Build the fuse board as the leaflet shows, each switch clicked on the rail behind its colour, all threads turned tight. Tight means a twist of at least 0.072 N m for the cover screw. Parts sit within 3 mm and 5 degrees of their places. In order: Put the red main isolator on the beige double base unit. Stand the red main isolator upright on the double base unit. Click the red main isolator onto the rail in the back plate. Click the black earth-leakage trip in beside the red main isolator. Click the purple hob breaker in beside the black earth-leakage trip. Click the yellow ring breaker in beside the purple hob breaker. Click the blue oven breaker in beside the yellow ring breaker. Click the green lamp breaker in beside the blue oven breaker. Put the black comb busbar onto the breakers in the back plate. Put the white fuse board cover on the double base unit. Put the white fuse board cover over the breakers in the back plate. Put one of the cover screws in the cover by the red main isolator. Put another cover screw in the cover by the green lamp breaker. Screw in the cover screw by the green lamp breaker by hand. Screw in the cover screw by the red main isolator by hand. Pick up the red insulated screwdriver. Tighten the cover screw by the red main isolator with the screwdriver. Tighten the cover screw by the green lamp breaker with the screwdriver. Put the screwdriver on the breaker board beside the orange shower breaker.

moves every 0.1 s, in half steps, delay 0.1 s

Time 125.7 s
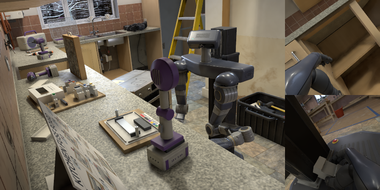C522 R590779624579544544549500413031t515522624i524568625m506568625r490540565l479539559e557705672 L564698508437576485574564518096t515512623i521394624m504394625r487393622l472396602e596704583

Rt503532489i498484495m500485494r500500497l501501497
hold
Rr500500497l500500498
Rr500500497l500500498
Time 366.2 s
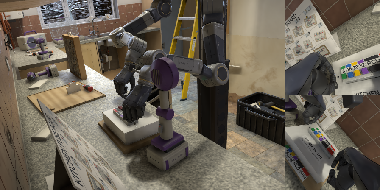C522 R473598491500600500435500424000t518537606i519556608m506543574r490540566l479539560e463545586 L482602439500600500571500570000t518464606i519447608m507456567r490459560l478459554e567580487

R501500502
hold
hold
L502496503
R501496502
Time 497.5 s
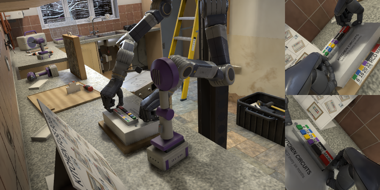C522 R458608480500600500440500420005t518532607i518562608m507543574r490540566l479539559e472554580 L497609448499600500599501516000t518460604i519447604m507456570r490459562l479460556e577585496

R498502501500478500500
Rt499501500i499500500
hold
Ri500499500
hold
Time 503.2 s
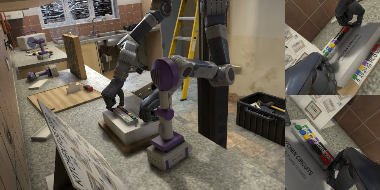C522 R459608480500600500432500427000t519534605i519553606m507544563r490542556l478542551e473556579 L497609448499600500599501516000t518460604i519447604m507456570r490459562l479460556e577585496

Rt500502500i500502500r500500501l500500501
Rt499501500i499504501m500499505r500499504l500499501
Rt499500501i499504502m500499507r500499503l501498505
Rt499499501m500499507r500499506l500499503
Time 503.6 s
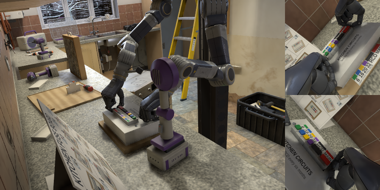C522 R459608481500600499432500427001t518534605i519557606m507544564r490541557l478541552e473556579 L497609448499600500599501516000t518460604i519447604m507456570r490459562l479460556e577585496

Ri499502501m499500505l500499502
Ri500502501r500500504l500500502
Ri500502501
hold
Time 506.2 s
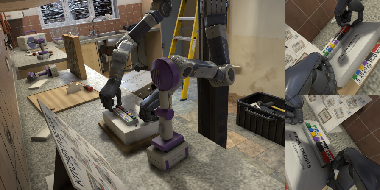C522 R458608481500600499452500412002t517532606i519556608m506543574r490540566l479539559e471555583 L497609448499600500599501516000t518460604i519447604m507456570r490459562l479460556e577585496

R500502500t501504498i501497497m500501499
Rt501510495i502493494m500500497r500500497l500501498
Rt501515492i502488491m500500497l501500497
Ri502489493m500500497r500500497l501500497
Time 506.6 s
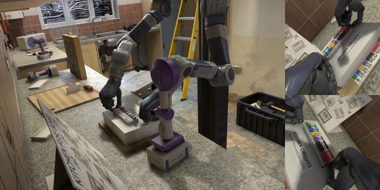C522 R458608481500600500452500412000t518534606i519553607m506543573r490540566l479539559e471556583 L497609448499600500599501516000t518460604i519447604m507456570r490459562l479460556e577585496

R502502499t501515493i502488493m500500497r500500497l501500498
Rt500512495i501490494m500500497r500500497l500500498
Rm500500497r500500497l500500498
R498504501m500500497r500500497l500500498
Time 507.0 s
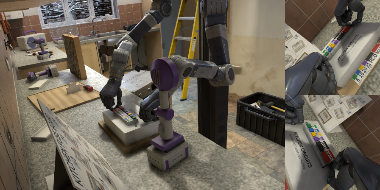C522 R458608481500600499452499412000t518536605i519552607m506543569r490540562l479539556e471556583 L497609448499600500599501516000t518459604i519447604m507456570r490459562l479460556e577585496

hold
Rt500508497i501493496m500501498r500501499l500501499
R501504502500500500500t499504499i500496498m500501499r499502500
Rt499502500i499498499m500500501l500501501
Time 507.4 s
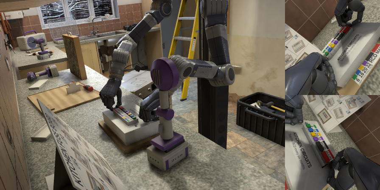C522 R458608481500600499451499413000t519536605i520552607m506544565r490540559l479540553e471556583 L497609448499600500599501516000t518459604i519447604m507456570r490459562l479460556e577585496

Rm500500503r500501502l500500502
Rm500500503r500500502
Rm500500503r500499502l501499502
hold
Rr500500501
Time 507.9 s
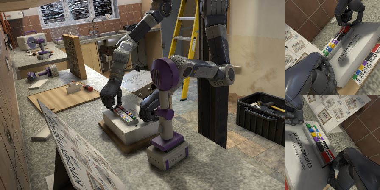C522 R458608481500600498451499413000t518536605i519553607m506544568r490541561l478540555e471556583 L497609448499600500599501516000t518459604i519447604m507456570r490459562l479460556e577585496

Rm500500501
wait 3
R499504503500506500500
R501504502500514500500
R501504502502520499500
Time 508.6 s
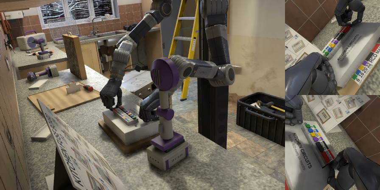C522 R458608481500600498448499414000t518536605i519553607m506543570r490541562l479539556e471556583 L497609448499600500599501516000t518459604i519447604m507456570r490459562l479460556e577585496

R499506503502522499500
R498504501500522500500t501504499i501496498
R501504502500522500500
R501506502500522500500t501505498i501495498m500500499r500500499
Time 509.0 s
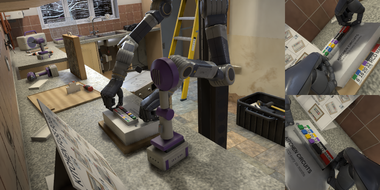C522 R459608481500600498435499424000t518536605i519552607m506543570r490541562l479539556e473557581 L497609448499600500599501516000t518459604i519447604m507456570r490459562l479460556e577585496

R498504501501522502500
R498504501501522502500t500505498i501495498l500501499
R498502501500522500500t500506498i501495498m500500499r500501499
R498504501500522500500t500507497i501494497l500501499
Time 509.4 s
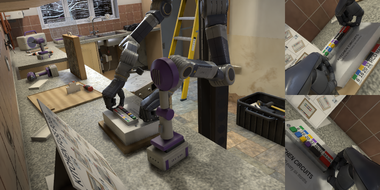C522 R459608480500600499424499435000t519538605i520549606m506543569r490541561l479540555e475557578 L497609448499600500599501516000t518459604i519447604m507456570r490459562l479460556e577585496

R498502501500522500500t500508497i501493497m500501498r500500499l500500499
R498502501500522500500t500509496i501493496r500500499
R501504502500520500500t501510495i502492495r500500498l500500499
R501504502502520499500t501511495m500500499
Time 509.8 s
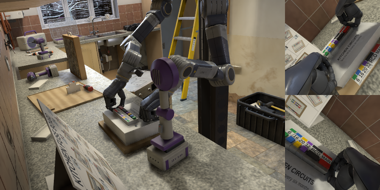C522 R459608480499600498414499449000t518538605i520549606m506544567r490541560l478540554e477556574 L497609448499600500599501516000t518459604i519447604m507456570r490459562l479460556e577585496

R500504500502522499500t501512494i502491494l500501499
R498504501500522500500m500500499
R498504501500522500500t501513493i502490493m500500499r499501499
R501504502500522500500i502489493m500500499l501500499
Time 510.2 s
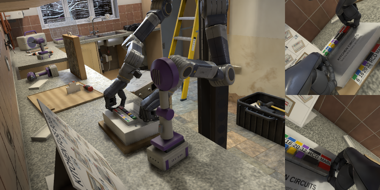C522 R459608480499600498407499463000t518539606i520549606m506544566r490542559l478541553e480555570 L497609448499600500599501516000t518459604i519447604m507456570r490459562l479460556e577585496

R503504501500520500500t501514492i502489492m500500499r500501499
R502504499502520499500t501515492m500500499r500500499l500500499
R502504499502522499500m500500498r500500499
R502504499500522500500t501515491r500501499l500501499
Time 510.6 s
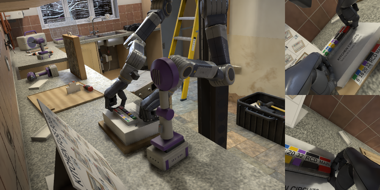C522 R459608480499600499402499479000t518539606i520549607m507544564r490542557l478541552e483553566 L497609448499600500599501516000t518459604i519447604m507456570r490459562l479460556e577585496

R500504500500520500500m500501499r500501499
R501504502500516500500t502515491
Rr500500499
hold
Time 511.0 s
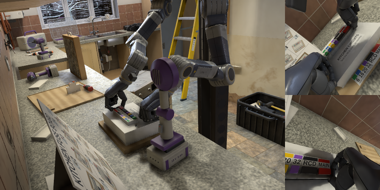C522 R459608480499600498400499491000t518539606i520549607m507545563r490543556l478542551e486552562 L497609448499600500599501516000t518459604i519447604m507456570r490459562l479460556e577585496

hold
R500500500500500500500t502513493i502490493r500500501
Rt501506496i500499497m500499505r500498503l500499501
Rt500497500i499509500m500499508r500499505l501499504
Rt500493501i498512501r500499505l501498505
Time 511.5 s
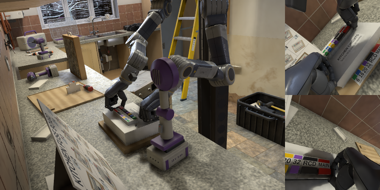C522 R459608480499600498400498491000t518539606i520549607m507545563r490543557l478542551e486552562 L497609448499600500599501516000t518459604i519447604m507456570r490459562l479460556e577585496

Rt500492502m500500503r500499504
Rt501493502i499506502m500500502r500500502
Rt501495501i499503501m500500502r500500502l500500502
Rr500500502
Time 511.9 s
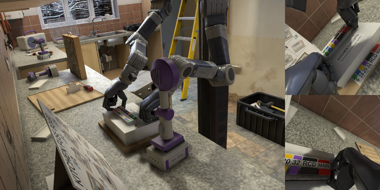C522 R459608480499600498400498492004t517533606i518561607m507544571r490541563l479540556e486552562 L497609448499600500599501516000t518460604i519447604m507456570r490459562l479460556e577585496

Rm500500502r500500502l500500502
Rt501500500i500499500r500499502l500499502
Rt501504499i501496499m500499499r500500499l500499500
Rt501507497i501493497m500500497r500500497l501500497
Rl501501497
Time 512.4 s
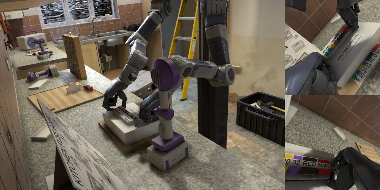C522 R459608480499600498400499491005t517532606i518560607m507544573r490541565l478539559e486552562 L497609448499600500599501516000t518460604i519447604m507456570r490459562l479460556e577585496

Rt501503499i500498499m500500497r500500497l501501497
R498498501t500496502i499505502m500499503r500499503l500500502
R498496501t501495503i499506503r500499503l500499504
Rt501495503r500500504
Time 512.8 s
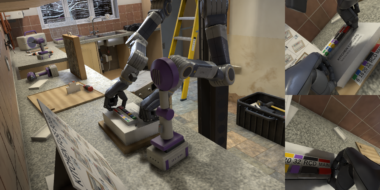C522 R459608480499600498400499491000t517536605i519557606m507543570r490540562l479540556e486552562 L497609448499600500599501516000t518460604i519447604m507456570r490459562l479460556e577585496

Rm499501502
Rt501495501i500502500
Rt501495501
hold
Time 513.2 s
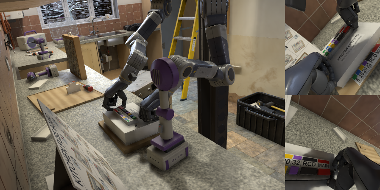C522 R459608480499600498400499492006t517532607i518562608m506543574r490540566l479539560e486552562 L497609448499600500599501516000t518460604i519447604m507456570r490459562l479460556e577585496

hold
Rt501498500
hold
hold
Rt501499500
hold
hold
Rt501500500
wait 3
R499488503t502499500i500501500
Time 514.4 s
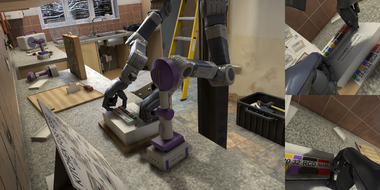C522 R459608480499600498400499491008t517530606i518563608m506544575r490540566l479539560e486552562 L497609448499600500599501516000t518460604i519447604m507456570r490459562l479460556e577585496

R498480504500496500500
R498484504500486500500i499501500
R500494504502476499500
R499500503502472499500t499500500
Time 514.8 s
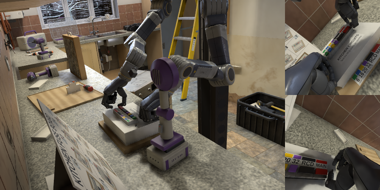C522 R459605480499600498401499484009t519529606i518564608m506544575r490540566l479539560e484552564 L497609448499600500599501516000t518460604i519447604m507456570r490459562l479460556e577585496

R498502504500472500500
R499502503500472500500
R499500503502470499500
R500500504502470499500
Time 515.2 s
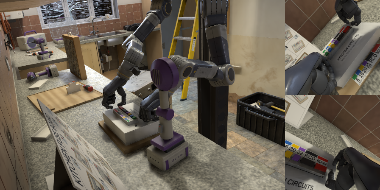C522 R459605481500600499407499463009t518529606i518564608m506544575r490540566l479539560e480555570 L497609448499600500599501516000t518460604i519447604m507456570r490459562l479460556e577585496

R500500504500472500500
R499500503500472500500
R499500503500474500500e484500520
R501500502500484500500
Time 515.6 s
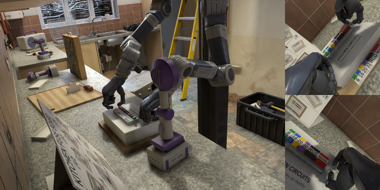C522 R458605481500600500418500443009t518529606i518564608m506544575r490540566l479539560e477557575 L497609448499600500599501516000t518460604i519447604m507456570r490459562l479460556e577585496

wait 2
R500500500
hold
R499506503t500503499i501497499m500500498r500500499l500500499
R499512503502498499500t499500500i500499500m500500499r499500500l500500499
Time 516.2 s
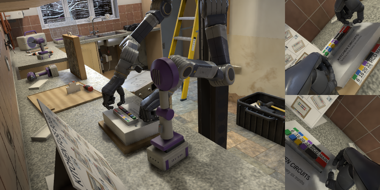C522 R458605481500600500420500439009t518529606i518564608m506544575r490540566l479539560e476557577 L497609448499600500599501516000t518460604i519447604m507456570r490459562l479460556e577585496

R499512503t499502499i500498499r500500499
R501508502500500500500t500500501i500501501m500500501r500500501l500500501
hold
R500502500
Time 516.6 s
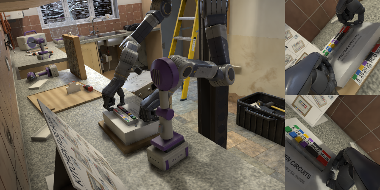C522 R458608482500600500421501439007t517531606i518562607m506544574r490540566l479539559e476557577 L497609448499600500599501516000t518460604i519447604m507456570r490459562l479460556e577585496

hold
hold
Ri499501500
hold
hold
R500500500
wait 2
Rt499504500i500496500
Rt500505500i501495500
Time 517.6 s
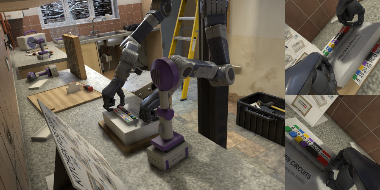C522 R458608482500600500421500439007t518531607i518563608m506544574r490540566l479539560e476557577 L497609448499600500599501516000t518460604i519447604m507456570r490459562l479460556e577585496

hold
Ri500495500
Rt500497500i500495500
Ri501495500
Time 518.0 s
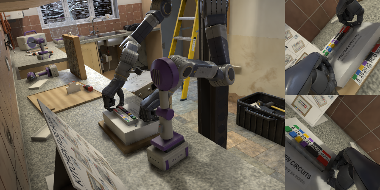C522 R458608482500600500421500439000t518535607i518557608m506544574r490540566l479539560e476557577 L497609448499600500599501516000t518460604i519447604m507456570r490459562l479460556e577585496

Rt500499499i500499499l500500499
Rt500503498i500498498m500500498r500500498l500500498
R503502501t500505498i500497498m500500497r500500497l501500497
Rm500500497r500500497
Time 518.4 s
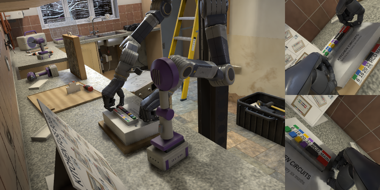C522 R458608482500600500421500439000t518535606i519556607m506544573r490540565l478539559e476557577 L497609448499600500599501516000t518460604i519447604m507456570r490459562l479460556e577585496

Rt501504499i501496498m500500497r500500497l501501497
Rm500500497r500500497
Rt501502499m500500497r500500497l500500498
Rt500501500i500498499m500500497r500500497l500500498
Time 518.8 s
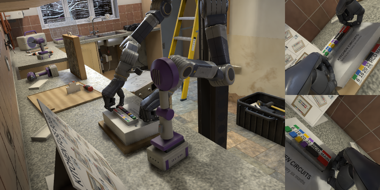C522 R458608482500600500421500439000t518536605i519556607m506544570r490540562l479540556e476557577 L497609448499600500599501516000t518460604i519447604m507456570r490459562l479460556e577585496

Rm500500497r500501498l500501498
Rm500500499l500501499
Ri500497499
Rt500502499
Ri501496499m500500499r499501499
Rt500503498i501496498m500501498l500501499
Rr500501498l500501498
Rm500501498r500501498
Rt500502500r500501498
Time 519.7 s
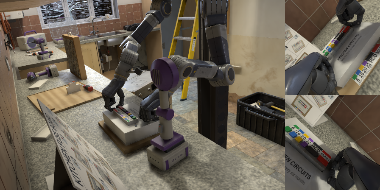C522 R458608482500600500421500439000t518536605i519555607m506545565r490542558l478541552e476557577 L497609448499600500599501516000t518460604i519447604m507456570r490459562l479460556e577585496

Rt501505498i501496498m500500501r500500501l500500501
Rt500500499i500502500m500500503r500499502
Rt500497499i500505500r500499503l500499502
Rt498497500i502504500m500500503r500499503l501499502
Rt495499500i505501500l501499502
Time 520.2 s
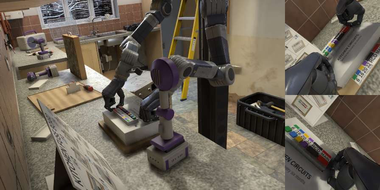C522 R458608482500600500421501439001t518536604i519557607m506545566r490542559l478541553e476557577 L497609448499600500599501516000t518460604i519447604m507456570r490459562l479460556e577585496

Rt492501500i507498500m500500502r500500502
Rt492502500i506497500m500500502r500500502l500500502
Rt496503500i502496500
Rt502505499i499494499m500500502
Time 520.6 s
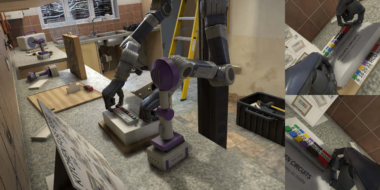C522 R458608482500600500421500439001t510535605i526557607m506545569r490541562l479540555e476557577 L497609448499600500599501516000t518460604i519447604m507456570r490459562l479460556e577585496

Rt505507499i496492498r500500501
Rt506506499i496493498
hold
Rt505503499i497496498
